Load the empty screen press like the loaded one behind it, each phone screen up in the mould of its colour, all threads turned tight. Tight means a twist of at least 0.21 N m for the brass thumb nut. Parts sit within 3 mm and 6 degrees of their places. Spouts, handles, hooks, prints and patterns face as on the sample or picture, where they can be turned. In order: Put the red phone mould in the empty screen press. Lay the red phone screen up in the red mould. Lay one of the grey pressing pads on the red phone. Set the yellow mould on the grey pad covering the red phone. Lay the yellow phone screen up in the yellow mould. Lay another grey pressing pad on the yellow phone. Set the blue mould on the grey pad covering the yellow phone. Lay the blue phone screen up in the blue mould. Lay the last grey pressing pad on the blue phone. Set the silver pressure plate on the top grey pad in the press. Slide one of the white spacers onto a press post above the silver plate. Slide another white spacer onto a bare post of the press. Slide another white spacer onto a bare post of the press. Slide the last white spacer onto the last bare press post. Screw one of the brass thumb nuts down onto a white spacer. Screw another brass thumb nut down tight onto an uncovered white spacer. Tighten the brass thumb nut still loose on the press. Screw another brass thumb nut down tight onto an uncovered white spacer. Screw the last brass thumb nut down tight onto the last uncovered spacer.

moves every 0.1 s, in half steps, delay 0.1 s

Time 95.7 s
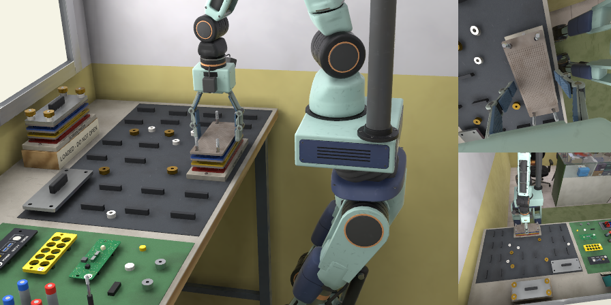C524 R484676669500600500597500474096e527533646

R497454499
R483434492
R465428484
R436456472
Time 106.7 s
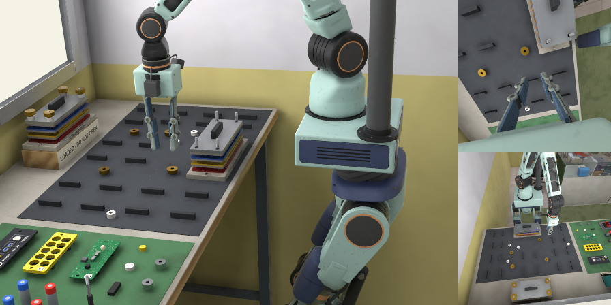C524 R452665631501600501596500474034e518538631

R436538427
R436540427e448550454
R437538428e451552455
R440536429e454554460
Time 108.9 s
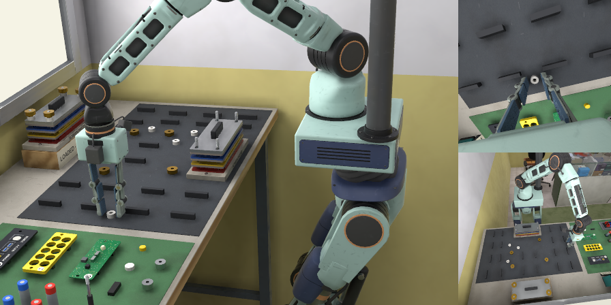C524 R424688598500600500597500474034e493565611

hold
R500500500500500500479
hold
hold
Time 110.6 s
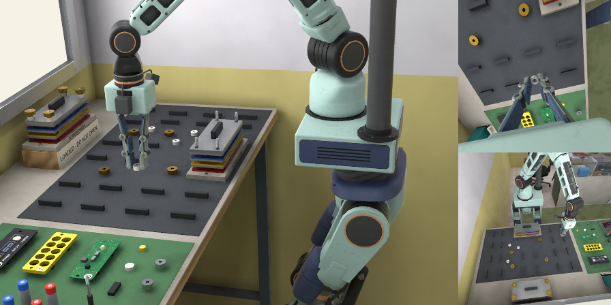C524 R442664612499600500596501474018e513543622

R582482560e560464541
R581482563e564466543
R580482561
R580482561
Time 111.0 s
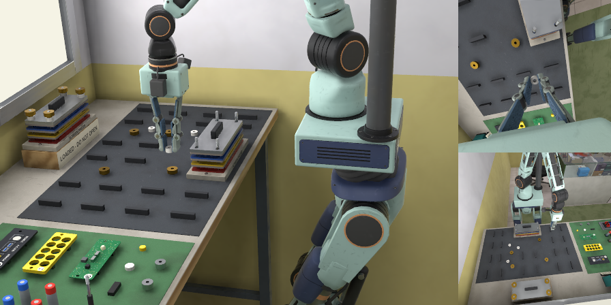C524 R458661623499600500596501474018e527534632

R582486560
R578492558501500497500
R565502549
R549514538
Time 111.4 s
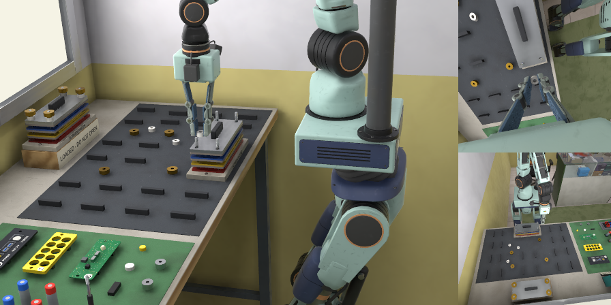C524 R477657638499600500597501474018e543529642

R527520521
R510518508
R502510503
hold
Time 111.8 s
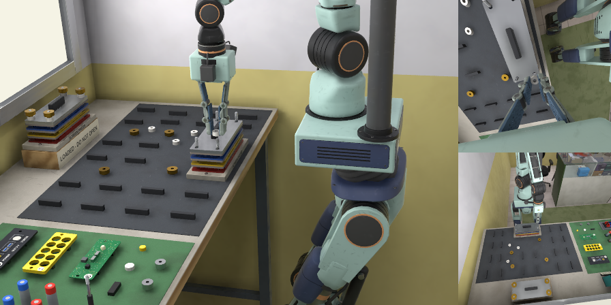C524 R484661644500600500597500474018e546528645

hold
hold
R500508500
R500516500
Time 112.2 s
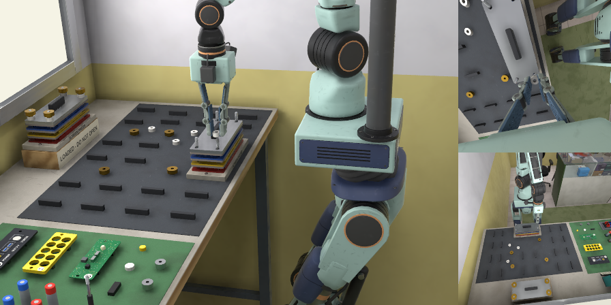C524 R484661644500600500597500474018e546528645

R499524498
R499526498
R500526500
R500528500
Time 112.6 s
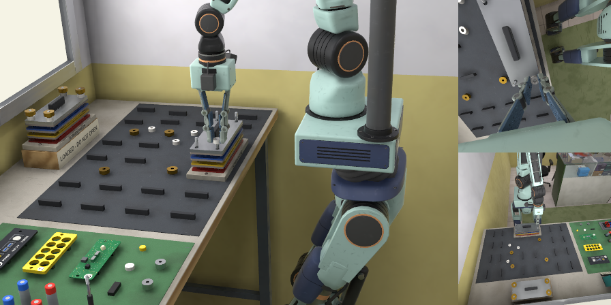C524 R484666644500600500597500474018e542529642

R500520500
R500510500
R500504500
hold
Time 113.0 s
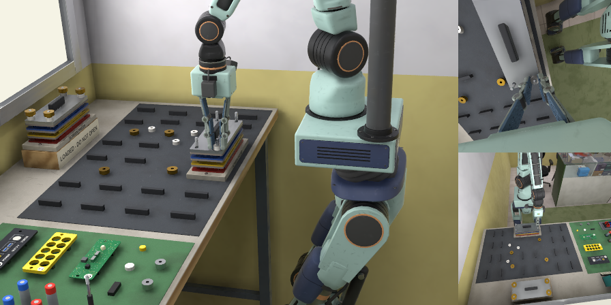C524 R484670644500600500597500474018e537530641

hold
R500502500500500500516
hold
hold
hold
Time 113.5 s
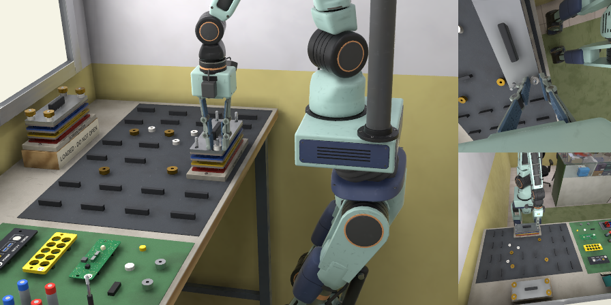C524 R484670644500600500597500474026e537530641

hold
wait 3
R500480500
R498456501
R498430504
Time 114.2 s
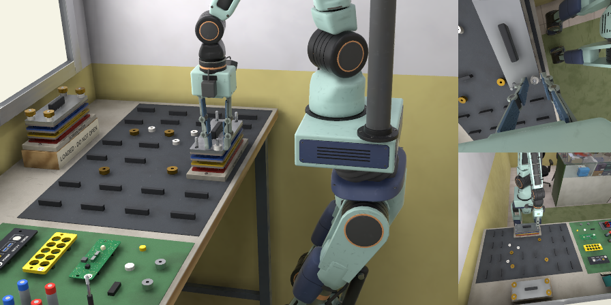C524 R484670644500600500597500474034e539530641

R495420510
R477446540
R462486568
R451518581
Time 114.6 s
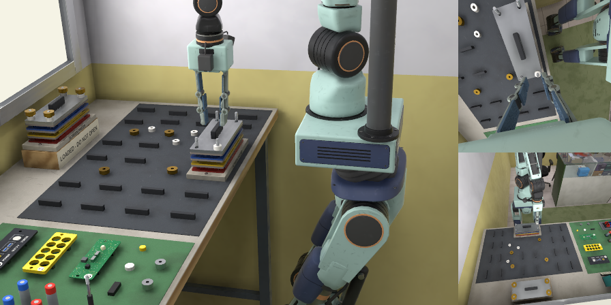C524 R482654648499600500597501474034e550528647

R451530584
R453536583
R454536585e410526492
R454536585e414532501
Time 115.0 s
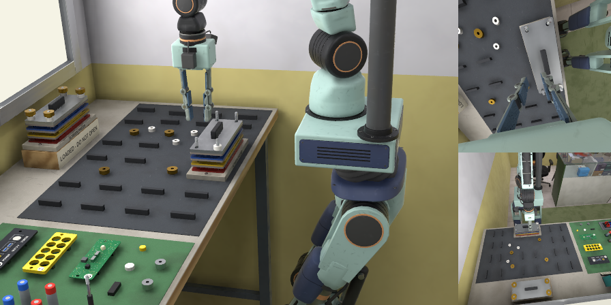C524 R471660666500600499597499474034e533531644

R451536584
R453538583
R455542579
R462550568
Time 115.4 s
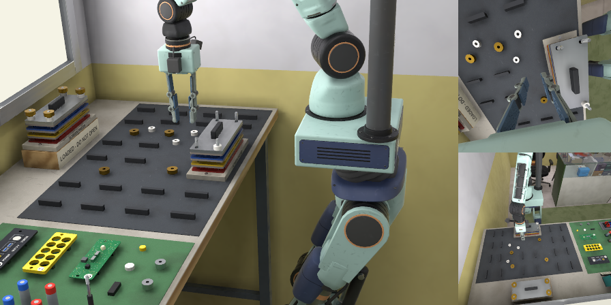C524 R461668685501600499597499474034e514539647

R468554555
R480546533
R491536515
R498524504
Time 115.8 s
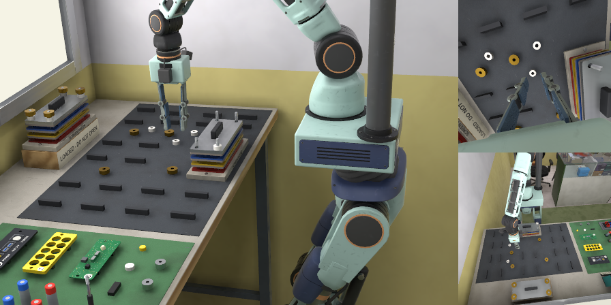C524 R454679697501600499597499474034e501548654

R500514500
R500506500
R500504500
hold
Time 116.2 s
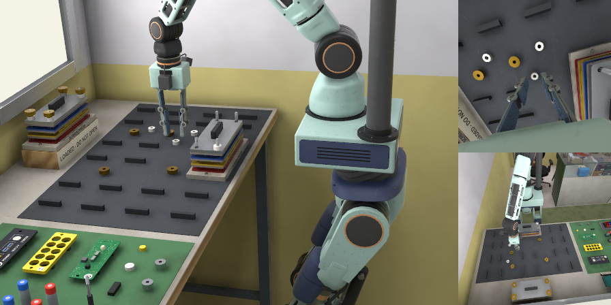C524 R453682697500600500597500474034e499550656

hold
hold
R500512500
R500524500
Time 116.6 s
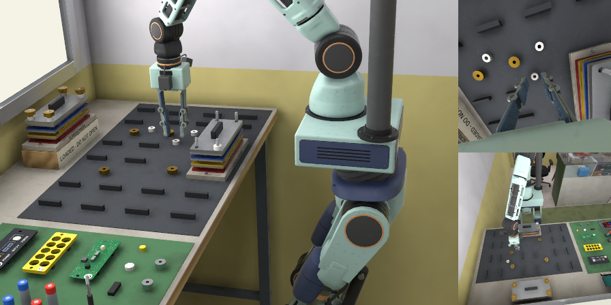C524 R453683697500600500597500474034e499550656

R500524500
R500518500e487512498
R500512500
R500508500
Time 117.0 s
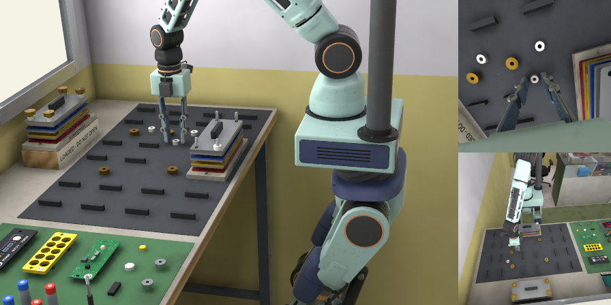C524 R454688697500600500597500474034e496552656

hold
hold
R500500500500500500479
hold
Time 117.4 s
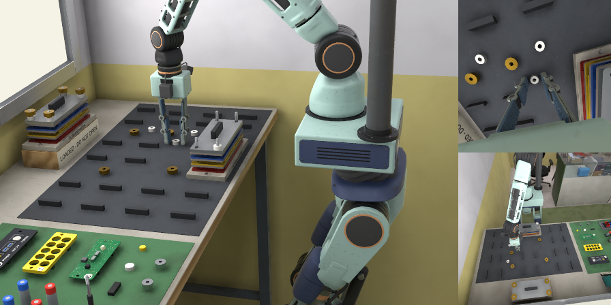C524 R454688697500600500597500474034e495553656

hold
hold
hold
hold
R500500500500500500492
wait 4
R500480500
